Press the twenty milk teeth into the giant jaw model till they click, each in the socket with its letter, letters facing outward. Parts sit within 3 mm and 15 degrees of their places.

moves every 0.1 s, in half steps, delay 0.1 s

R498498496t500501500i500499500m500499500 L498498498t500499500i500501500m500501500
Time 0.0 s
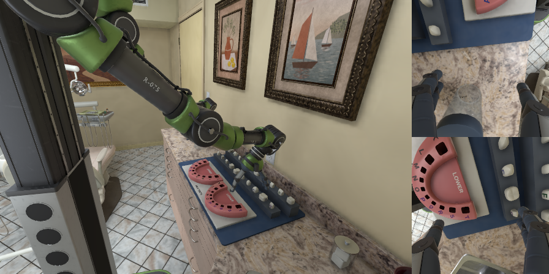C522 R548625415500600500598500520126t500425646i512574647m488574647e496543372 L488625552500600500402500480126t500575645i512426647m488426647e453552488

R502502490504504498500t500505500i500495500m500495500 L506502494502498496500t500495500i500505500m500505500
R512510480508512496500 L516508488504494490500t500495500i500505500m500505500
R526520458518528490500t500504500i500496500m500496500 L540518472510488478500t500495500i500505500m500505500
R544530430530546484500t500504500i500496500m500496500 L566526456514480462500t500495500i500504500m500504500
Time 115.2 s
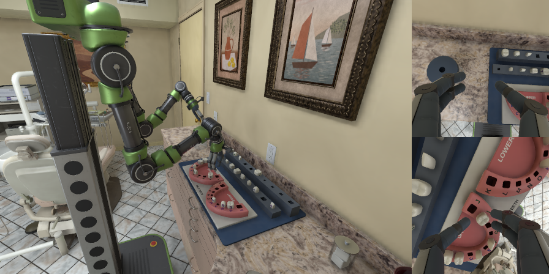C522 R517630463496600493443492418036t500473645i512526646m488526647e439600410 L493592551546587519537501407052t500535645i512466647m488466647e405598519

R610502404500530498500
R608504406500530498500
R608504406500530498500
R608504406500530498500
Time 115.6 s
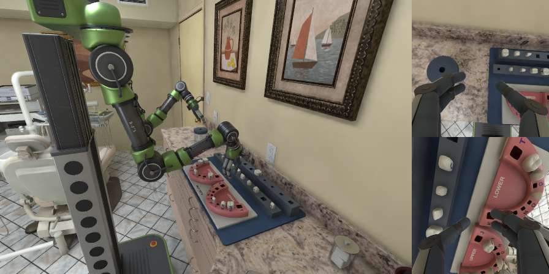C522 R536630447495600494430492429036t500473645i512526646m488526647e448598411 L494592551546587519537501407052t500535645i512466647m488466647e405598519

R608506406500530498500
R608508404500530498500
R608510406500530498500
R606510408500528498500
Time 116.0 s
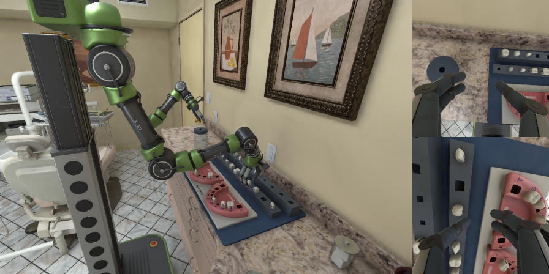C522 R555631431494600496418493443036t500473645i512526646m488526647e461595410 L494592551546587519537501407052t500535645i512466647m488466647e405598519

R598512414500526498500
R578510432500522498500
R554510452500516498500
R528506474
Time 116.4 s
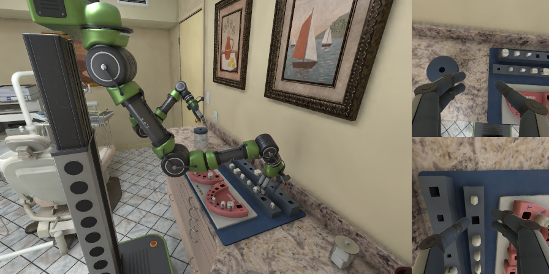C522 R573634416493600497410493458036t500473645i512526646m488526647e476588406 L494592551546587519537501407052t500535645i512466647m488466647e405598519

hold
hold
hold
R496508500t500503500i500496500m500496500
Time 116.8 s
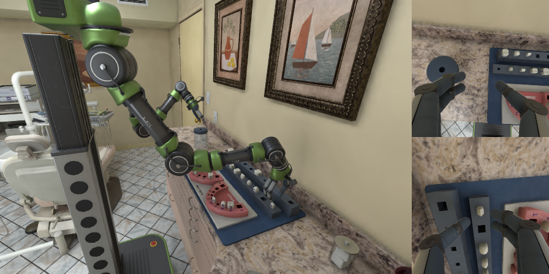C522 R576634413494600498409493460036t500473645i512526646m488526647e477587405 L493592551546587519537501407052t500535645i512466647m488466647e405598519

R496522500498502500500t500504500i500495500m500495500
R496538500t500504500m500495500
R496546500t500504500i500495500m500495500
R496544500t500504500i500495500m500495500
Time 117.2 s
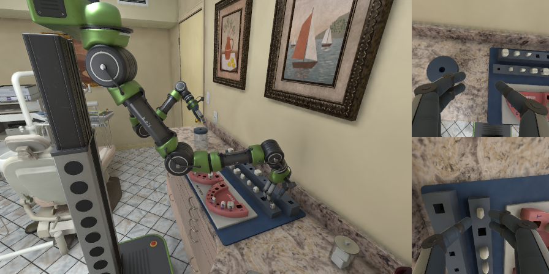C522 R575640413493600497408493461026t500478645i512521646m488521647e476587406 L494592551546587519537501407052t500535645i512466647m488466647e405598519

R496538500t500504500i500495500m500495500
Rt500504500i500495500m500495500
R496510500t500504500i500495500m500495500
R498502500t500504500i500495500m500495500
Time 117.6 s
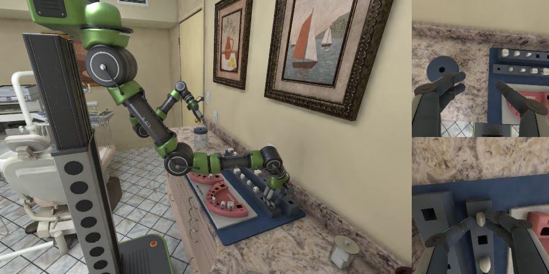C522 R575645414494600497408493461015t500483645i512515647m488515647e476588406 L494592551546587519537501407052t500535645i512466647m488466647e405598519

Rt500504500i500495500m500495500
Rt500504500i500498500m500495500
Rt500499500i500501500m500495500
Rt500501499i500498499m500499499
